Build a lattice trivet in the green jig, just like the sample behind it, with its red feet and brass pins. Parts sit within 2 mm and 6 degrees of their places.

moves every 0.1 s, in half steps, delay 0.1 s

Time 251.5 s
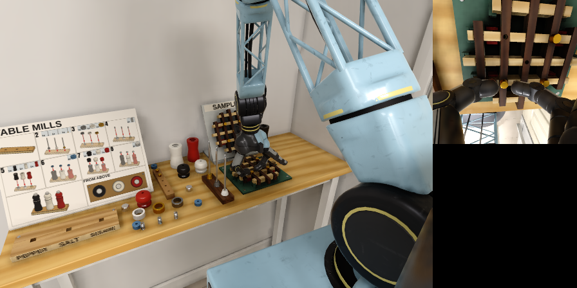C526 R531627446510599510589487543018t500478658i530625657m500520660r470622659e521460378

R499470498500498500500
R496446498500486500500
R492426499500472500500
R486420499501460502500
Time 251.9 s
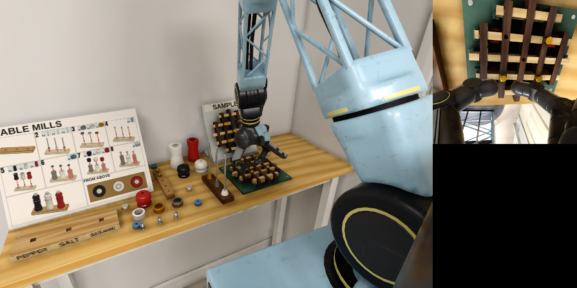C526 R530616446509599511584487552018t500478658i530625657m500520660r470622659e525454370

R479424500503454500500
R469432501503450500500
R459436501501450502500
R452442502501450502500
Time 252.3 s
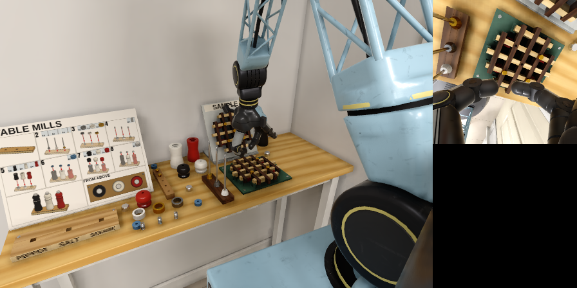C526 R523601446503599515561486578018t500478658i530625657m500520660r470622659e534446360

R443450502501450502500
R436460500501450502500
R432466504500450503500
R429474504500452503500
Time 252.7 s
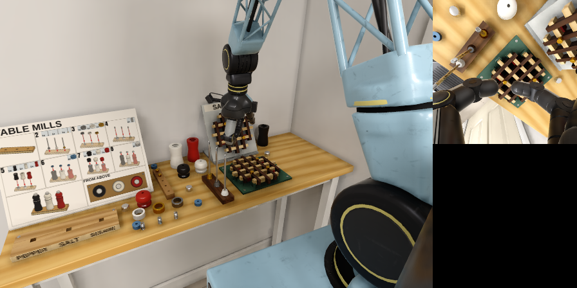C526 R512593447497599517532485593018t500478658i530625657m500520660r470622659e537444356

R428480502500452503500
R425486502500450503500
R425492502500450503500
R423498503501450504500
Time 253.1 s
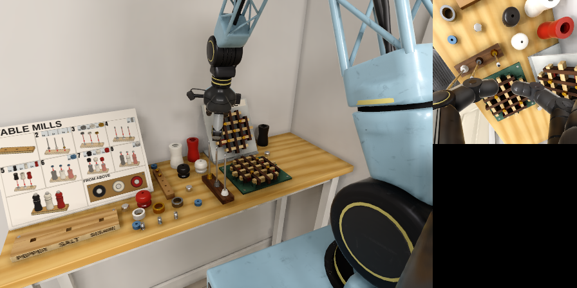C526 R494589447489599514492486599018t500478658i530625657m500520660r470622659e538444358

R422500505500452506500
R413504504498460504500
R400512505500472503500
R394524503501484502500
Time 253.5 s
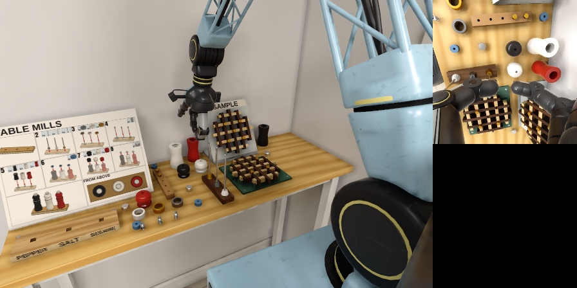C526 R475590448484598509464486592018t500478658i530625657m500520660r470622659e534448365

R394534503
R403550502
R412564503
R429580501
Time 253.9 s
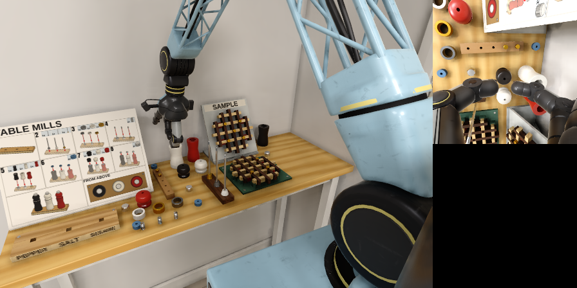C526 R457598448484598509461486591018t500478658i530625657m500520660r470622659e524454371

R446592502
R464598502
R480594501
R493574501
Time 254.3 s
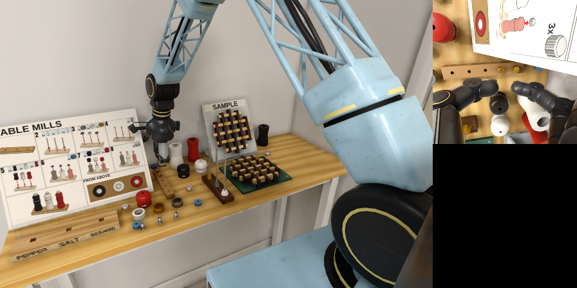C526 R445619448484598509461486591018t500478658i530625657m500520660r470622659e510468382

R500548500
R503522500
R503508500
hold
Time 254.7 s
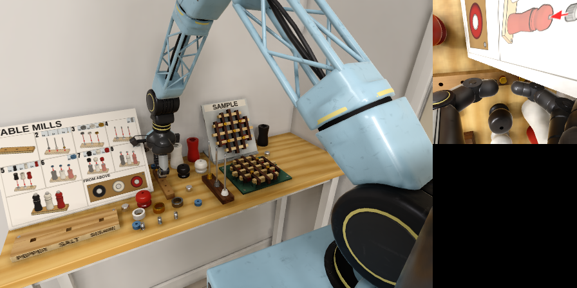C526 R445626448483598509461485591018t500478658i530625657m500520660r470622659e508471385

hold
R499508498
R499518498498502501500
R500524500
R503520500
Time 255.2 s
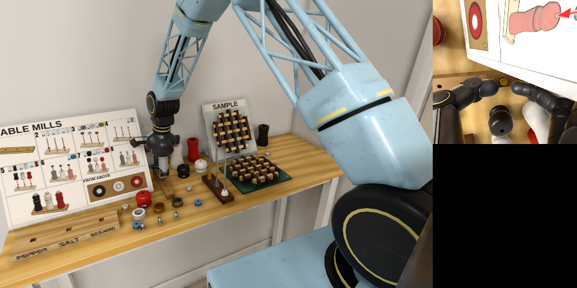C526 R445628448483598509462485591018t500478658i530625657m500520660r470622659e508472386

R502512499
hold
hold
hold
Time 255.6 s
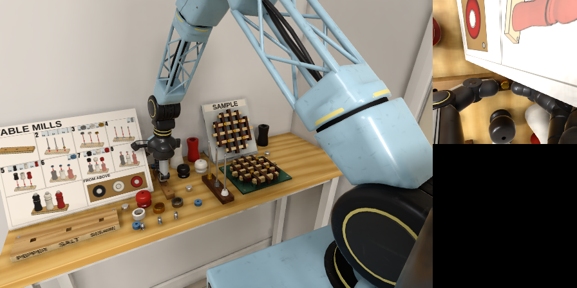C526 R445631448483598509462485591018t500478657i530625657m500520660r470622659e507474387

hold
R500498500
Rt500500501
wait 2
Rt500503500m500496500r500502498
Rt500505500m500495500
Rm500495500
Rt500504500m500494500r500503497
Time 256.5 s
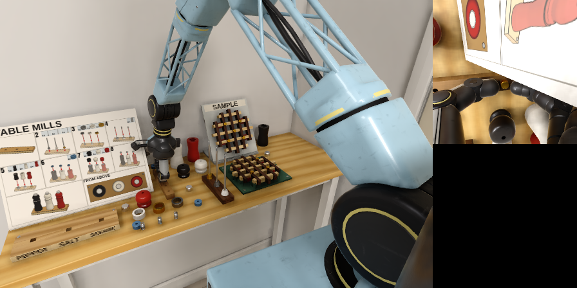C526 R445630448483598509462485591012t500481658i530625657m500516660r470621660e507474387

Rt500504500m500495500
Rt500504500m500494500
Rt500500499m500498499
Rt500501497i500497502m500495496r500502498
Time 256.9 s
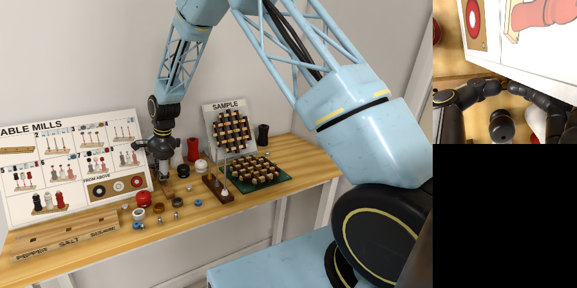C526 R445630448483598509462485591006t500484659i530625657m500513661r470621660e507474387

Rt500502497i500494505r500499501
Rt500503498i500493506m500494497r500497502
Rt500504499i500492506r500497503
Ri500492506m500493497r500496503
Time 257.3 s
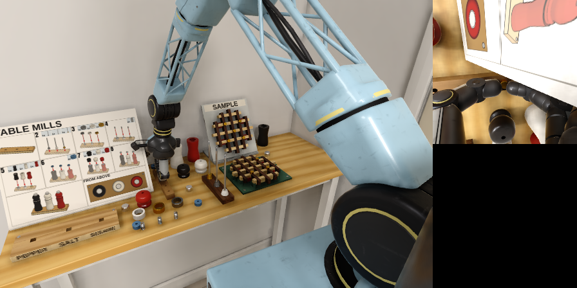C526 R445630448483598509462485591006t500483657i530619662m500512660r470618663e507474387

Rt500505498i500492506r500492506
Ri500492505m500491496
R500498500i500492505r500492505
R500494500i500492505r500494504
